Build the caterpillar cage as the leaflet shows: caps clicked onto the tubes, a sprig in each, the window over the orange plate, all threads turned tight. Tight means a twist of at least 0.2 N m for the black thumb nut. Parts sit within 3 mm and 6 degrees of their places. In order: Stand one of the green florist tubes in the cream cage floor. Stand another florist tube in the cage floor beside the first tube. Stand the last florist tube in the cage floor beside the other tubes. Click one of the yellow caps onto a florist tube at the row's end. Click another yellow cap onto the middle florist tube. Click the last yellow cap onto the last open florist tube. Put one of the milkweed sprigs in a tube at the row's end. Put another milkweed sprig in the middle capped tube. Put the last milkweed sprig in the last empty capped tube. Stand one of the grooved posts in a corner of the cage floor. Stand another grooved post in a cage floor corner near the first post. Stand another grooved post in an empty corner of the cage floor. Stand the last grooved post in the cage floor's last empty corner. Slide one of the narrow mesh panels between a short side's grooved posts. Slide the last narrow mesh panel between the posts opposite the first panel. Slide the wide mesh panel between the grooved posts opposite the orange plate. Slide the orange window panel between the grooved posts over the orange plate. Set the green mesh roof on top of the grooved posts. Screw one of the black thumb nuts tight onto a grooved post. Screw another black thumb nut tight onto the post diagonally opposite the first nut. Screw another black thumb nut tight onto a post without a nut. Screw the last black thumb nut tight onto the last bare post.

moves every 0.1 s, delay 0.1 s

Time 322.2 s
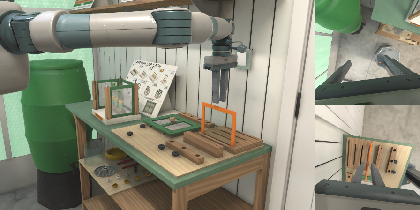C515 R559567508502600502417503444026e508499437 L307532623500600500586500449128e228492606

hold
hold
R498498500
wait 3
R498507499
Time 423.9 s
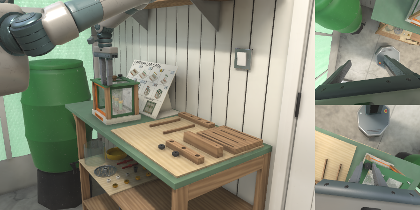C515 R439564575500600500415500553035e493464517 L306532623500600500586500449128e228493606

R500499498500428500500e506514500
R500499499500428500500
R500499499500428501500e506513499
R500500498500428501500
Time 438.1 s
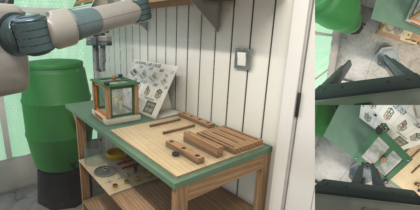C515 R422552612500600499594500465025e476482546 L306532623500600500586500449128e228493606

R477509525501475500500
R484513517501483500500
R491511509501490500500
hold
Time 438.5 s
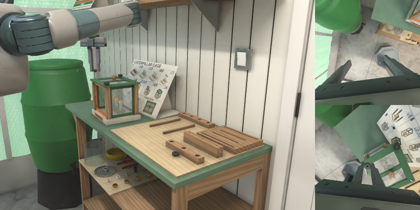C515 R415556620500600499599500488025e469486553 L306532623500600500586500449128e228493606

hold
hold
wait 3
R501499497
hold
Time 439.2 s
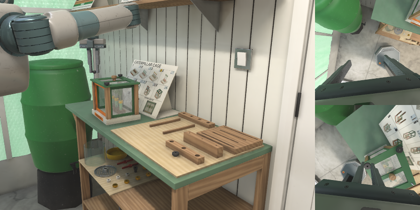C515 R415557620500600500599500489025e468486553 L306532623500600500586500449128e228493606

R501499497
hold
R501499498
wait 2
R500500497
R500501495
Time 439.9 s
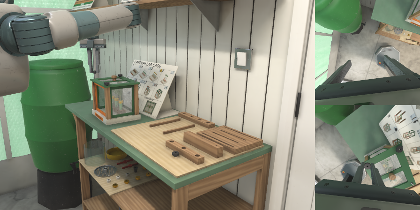C515 R415557620500600500599500489025e469486553 L306532623500600500586500449128e228493606

R500503494
R500504493
R500504492
R500504493
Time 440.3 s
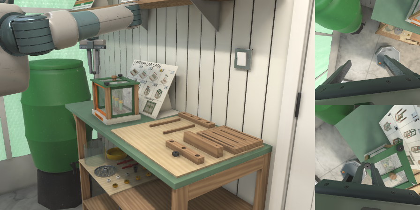C515 R415558618500600500599500489025e470487552 L306532623500600500586500449128e228493606

R500505493
R500505495
R500505496
R500504497
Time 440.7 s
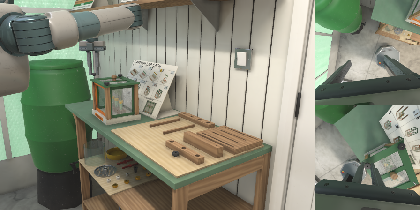C515 R415560617500600500599500489025e471487552 L306532623500600500586500449128e228493606

R500505498
R500506498
R500507498
R500506498
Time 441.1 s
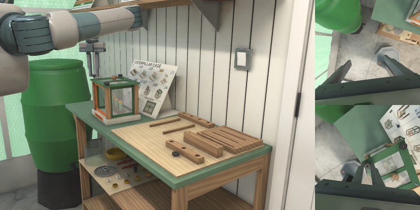C515 R415562616500600500599500489025e471489552 L306532623500600500586500449128e228493606

hold
hold
hold
R501500499500523500500e498496501
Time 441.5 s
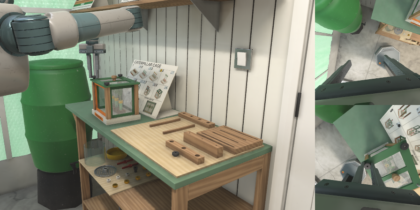C515 R415563616500600500599500489025e471489552 L306532623500600500586500449128e228493606

R501500499500546500500
R501500499500565500500
R500500498500571500500
R500499498500573500500e497491500
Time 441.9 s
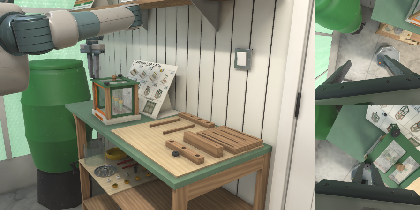C515 R415563617500600499577500436025e471487552 L306532623500600500586500449128e228493606

R500499498500573500500
R500499499500573500500
R500499499500573500500
R500499499500574499500
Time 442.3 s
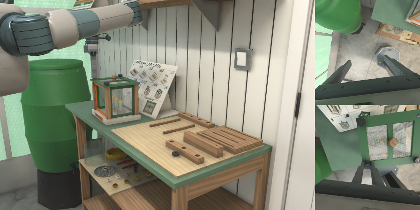C515 R415563617500600500507500400025e470484552 L306532623500600500586500449128e228493606

R501499498500574499500e495489501
R501499498500574499500
R501499498500573500500
R501499498500573500500
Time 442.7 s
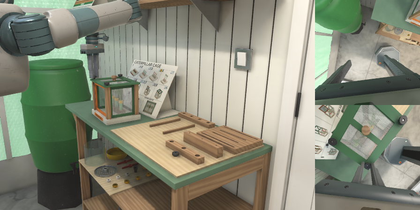C515 R415563617500600500431500427025e469480552 L306532623500600500586500449128e228493606

R501499498500573500500e493486501
R501499499500574499500
R500499499500574499500
R500499499500574499500
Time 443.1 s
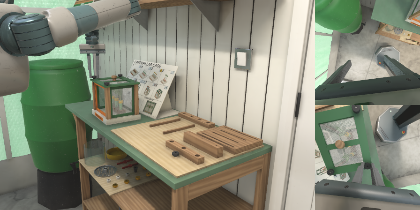C515 R415563617500600500400500501025e467475551 L306532623500600500586500449128e228493606

R501499498500574500500
R501499498500573500500
R501499498500573499500e489483501
R500499498500573499500
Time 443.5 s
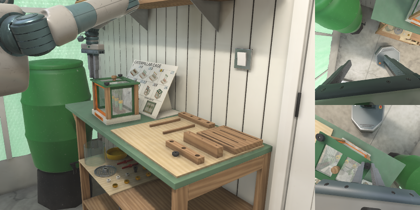C515 R415563617500600500432500573025e465471551 L306532623500600500586500449128e228493606

R500499498500574499500
R501499498500574500500
R501499499500570500500
R501499499500551500500
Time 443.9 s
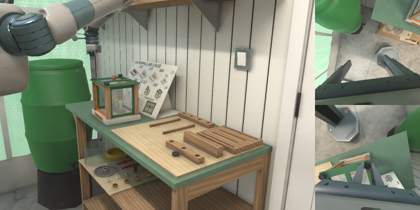C515 R415563616500600500507500600025e461464551 L306532623500600500586500449128e228493606

hold
R501499498500511500500
hold
hold
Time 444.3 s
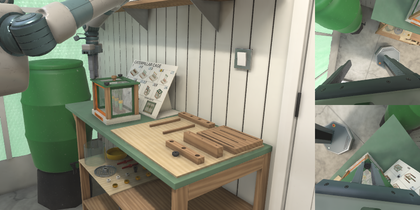C515 R415563617500600500532500595025e460462551 L306532623500600500586500449128e228493606

hold
R500499498500500500510
R500499499500500500509
hold
hold
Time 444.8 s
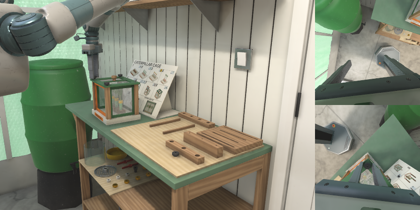C515 R415563617500600500532500595034e460463551 L306532623500600500586500449128e228493606

R500499498500488500500
R500499498500466500500
R501499498500444500500e508515502
R501499498500431500500
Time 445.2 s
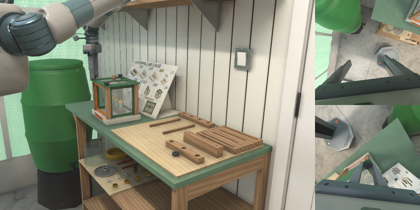C515 R415563616500600500504500600034e461465551 L306532623500600500586500449128e228493606

R501499499500427500500
R500499499500426500500
R500499499501425501500
R500499498501425501500
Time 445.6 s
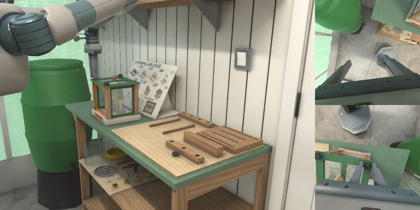C515 R415563617500600500429500571034e465471552 L306532623500600500586500449128e228493606

R501500498501425500500
R500499498500425500500e504517503
R500500498500425500500
R500499499500425500500
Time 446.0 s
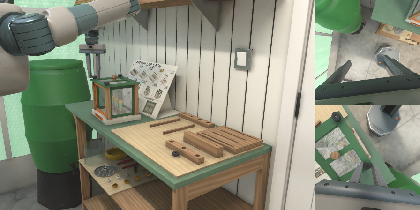C515 R415563617500600500400500495034e467476552 L306532623500600500586500449128e228493606

R501499498500425500500
R501499498500425500500e502512502
R501499498500425500500
R500500498500425500500
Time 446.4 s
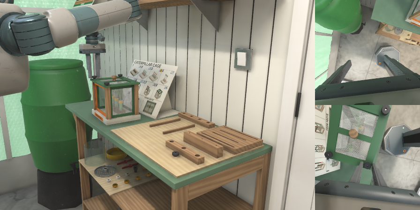C515 R415563616500600500437500422034e469480552 L306532623500600500586500449128e228493606

R500499499500425501500
R500499499500425501500
R500499499500425500500
R501499499500425500500e500510502
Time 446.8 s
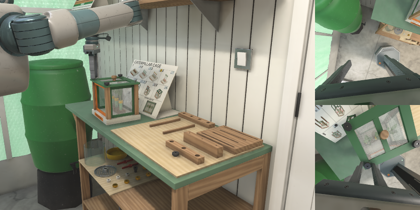C515 R415563617500600500516500401034e470485552 L306532623500600500586500449128e228493606

R500499498500425500500
R500499498500426500500
R500499498500426500500
R500499499501425500500e500508502
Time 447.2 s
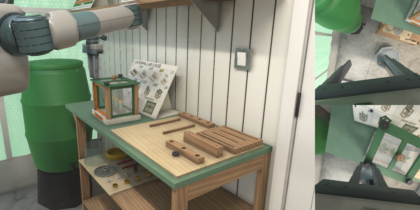C515 R415563617500600500584500445034e471488552 L306532623500600500586500449128e228493606

R501500498500425500500
R500499498500425500500
R500499498500438500500
R500499499500460500500
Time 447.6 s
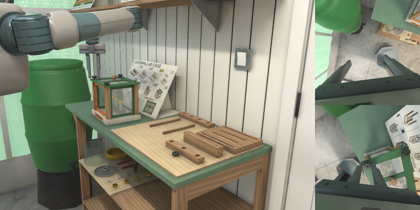C515 R415563617500600500597500523034e471490552 L306532623500600500586500449128e228493606

R501499498500481500500
hold
R501499498500499500466
hold
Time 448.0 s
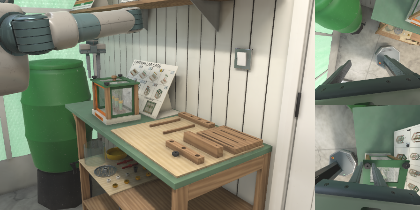C515 R415563616500600500592500539025e471491552 L306532623500600500586500449128e228493606

hold
hold
R500499499500512500500
R500499499500534500500
R500499499500556500500
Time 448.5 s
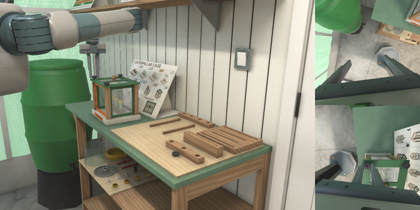C515 R415563616500600500594500534024e471490552 L306532623500600500586500449128e228493606

R500499499500569500500e498493500
R500499498501573500500
R501499498500574500500
R501499498500575500500
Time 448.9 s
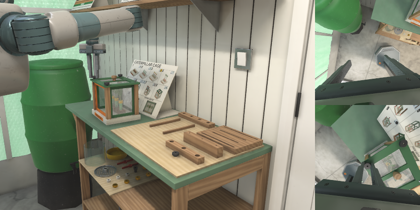C515 R415563617500600500592500462024e471488552 L306532623500600500586500449128e228493606

R501499499500575500500e496490501
R500499499500575499500
R500499499500575499500
R500499498500575500500
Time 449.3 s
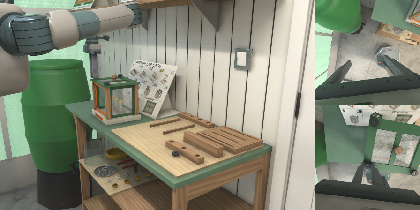C515 R415563617500600500534500406024e470485552 L306532623500600500586500449128e228493606

R500499498500575500500
R501499498500575500500
R501499498500575500500e495488501
R501499498500575500500
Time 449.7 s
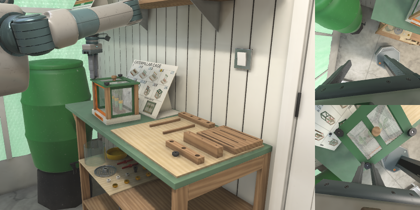C515 R415563617500600500452499412024e469482552 L306532623500600500586500449128e228493606

R500499498500575499500
R500499498500575499500
R500499499500575499500
R501499499500575500500e492486501
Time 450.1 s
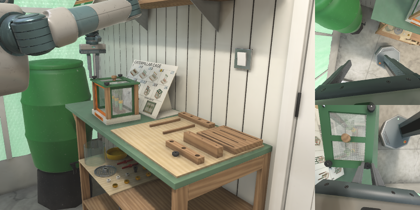C515 R415563616500600500403500476024e468477552 L306532623500600500586500449128e228493606

R501499499500575500500
R501499498500575500500
R501499498500575499500
R501499498500575499500
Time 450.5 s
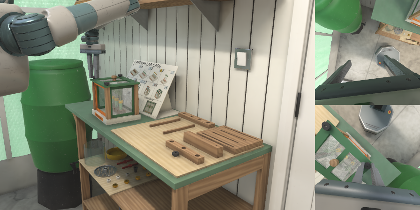C515 R415563617500600500417500556024e466472551 L306532623500600500586500449128e228493606

R500499498500575499500
R500499498500575500500e486482502
R500499498500575500500
R501499499500563500500
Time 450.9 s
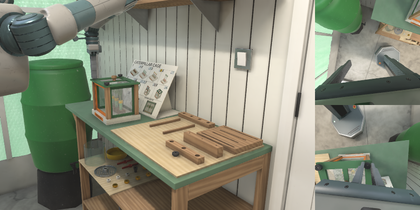C515 R415563616500600500486500599024e462466551 L306532623500600500586500449128e228493606

R501499499500541500500
hold
hold
hold
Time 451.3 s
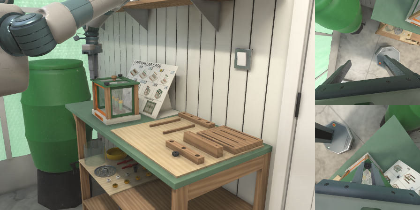C515 R415563617500600500532500595024e460463551 L306532623500600500586500449128e228493606

hold
R500499498500500500510
hold
hold
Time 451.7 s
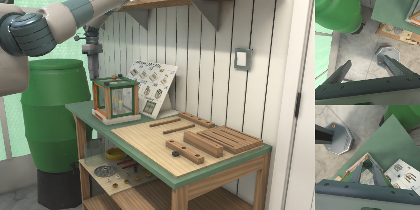C515 R415563617500600500532500595034e460463551 L306532623500600500586500449128e228493606

hold
R500499498500496500500
R500499499500477500500
R501499499500454500500
R501499499500436500500
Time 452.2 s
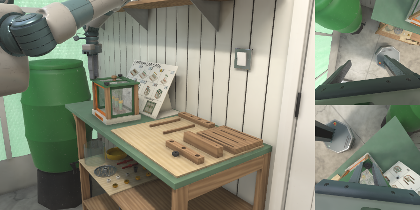C515 R415563617500600500513500599034e461465551 L306532623500600500586500449128e228493606

R501500498500428500500
R501500498501426500500
R500500498501425500500
R500499499501425500500e507517502
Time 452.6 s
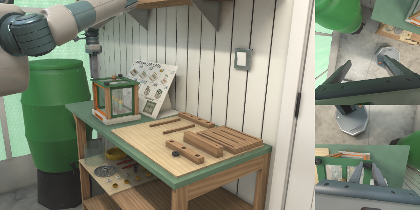C515 R415563617500600500437500578034e465471551 L306532623500600500586500449128e228493606

R500499498500425500500
R500499499500425500500
R500500498500425500500
R500499499500425501500
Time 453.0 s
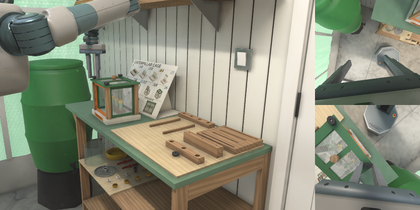C515 R415563617500600500400500505034e467476552 L306532623500600500586500449128e228493606

R501499498500425500500e504516502
R501499498500425500500
R501499498500425500500
R500500498500426500500e502513502
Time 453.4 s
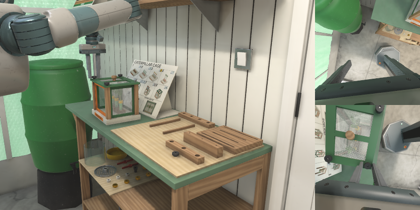C515 R415563616500600500429500429034e469481552 L306532623500600500586500449128e228493606

R500499499500426500500
R500499499500425500500
R500499498500425500500
R501499498500425500500e501509501
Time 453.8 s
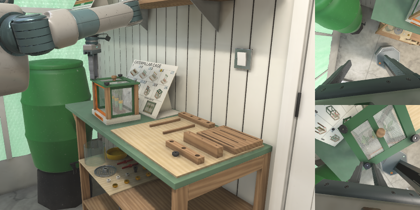C515 R415563617500600500505500400034e470485552 L306532623500600500586500449128e228493606

R500499498500425501500
R500499498500425500500
R500499499500425500500
R501499499500425500500
